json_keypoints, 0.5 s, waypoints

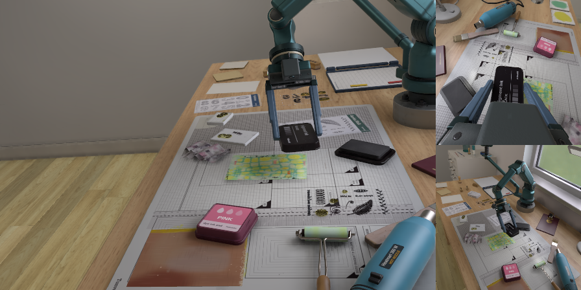R 362 67 78, 22 62 -76, 94 -33 1, 68. Camera 712 775 412, -24 -88 -40, -94 31 -12
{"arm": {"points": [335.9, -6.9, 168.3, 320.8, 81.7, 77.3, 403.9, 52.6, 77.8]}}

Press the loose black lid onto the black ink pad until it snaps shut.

{"arm": {"points": [282.8, 8.0, 160.5, 230.2, 78.3, 69.9, 307.0, 92.3, 69.7]}}
